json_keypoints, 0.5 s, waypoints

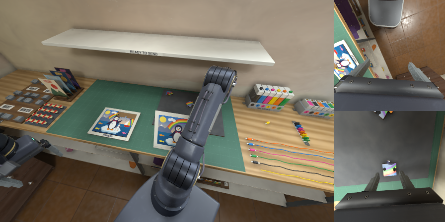R 108 -760 61, 0 0 -100, 40 -92 0, 56. L 437 88 240, 0 0 -100, 0 100 0, 110. Base. Head -53 49. Camera 19 -65 675, 39 -53 -75, -80 -60 0
{"right": {"points": [107.9, -760.5, 180.5, 92.7, -725.0, 60.7, 123.3, -794.9, 60.3]}, "left": {"points": [437.1, 87.5, 359.7, 436.9, 152.6, 239.8, 436.9, 22.6, 239.6]}, "base": [0.0, 0.0, 0.000], "head": [-0.927, 0.851]}

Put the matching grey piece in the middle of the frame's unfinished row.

{"right": {"points": [110.9, -761.1, 143.6, 95.6, -725.5, 23.7, 126.3, -795.4, 23.4]}, "left": {"points": [436.9, 87.6, 359.8, 436.8, 152.6, 239.8, 436.8, 22.6, 239.8]}, "base": [0.0, 0.0, 0.001]}
